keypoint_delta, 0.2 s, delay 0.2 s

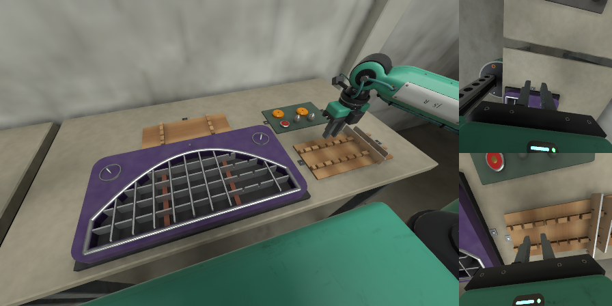R 345 402 420, -1 100 -1, 96 1 29, 22. L -566 237 128, 0 100 0, -29 0 96, 22. Base. Head -17 50. Camera 1344, 0 77 64, 100 0 0

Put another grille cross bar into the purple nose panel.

R614500530501500501501500501 L500500500 B500500500
